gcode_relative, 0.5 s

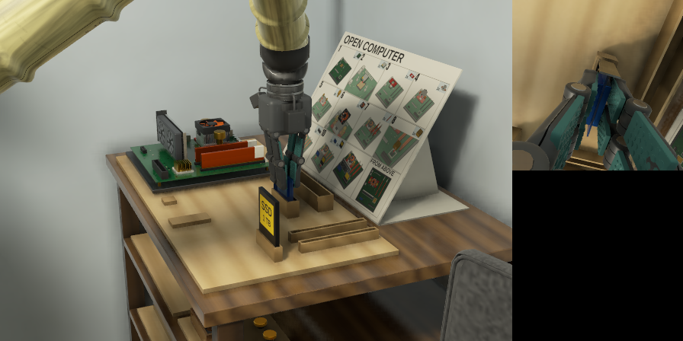R 749 -302 77, 0 0 -100, 89 -45 0, 12. Camera -215 -1077 544, 71 62 -35, 66 -76 -1

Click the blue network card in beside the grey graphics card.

G91 G1 X1.4 Y53.1 Z51.6 A0.0 B0.0 C0.0 S0.0
